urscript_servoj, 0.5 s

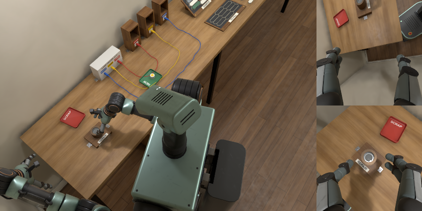R joints -2 8 114 17 -79 70, 517 -225 130, 52 18 -83, 39 -92 5, 75, tips 0 -47 145, 12 45 147, -12 45 147. L joints 44 -5 74 24 -112 -26, 615 99 252, 3 -43 -90, -77 57 -30, 126, tips 0 75 145, 12 -74 147, -12 -74 147. Torso joints 867. Base. Camera -25 295 1368, 19 -49 -85, -96 -28 -5
servoj([-0.0408, 0.1325, 1.9922, 0.2912, -1.3775, 1.2275]) # right
rq_move(103) # right
set_thumb([0.000, -0.047, 0.145]) # right
set_index([0.012, 0.045, 0.147]) # right
set_middle([-0.012, 0.045, 0.147]) # right
servoj([0.7597, -0.0858, 1.2919, 0.4152, -1.9594, -0.4582]) # left
rq_move(0) # left
set_thumb([0.000, 0.075, 0.145]) # left
set_index([0.012, -0.074, 0.147]) # left
set_middle([-0.012, -0.074, 0.147]) # left
set_torso([0.867])
set_base([0.000, 0.000, 0.0000])

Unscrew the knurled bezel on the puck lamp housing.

servoj([-0.0188, 0.1225, 1.9586, 0.2837, -1.4064, 1.3457]) # right
set_index([0.012, 0.046, 0.147]) # right
set_middle([-0.012, 0.046, 0.147]) # right
set_base([0.000, 0.000, 0.0001])
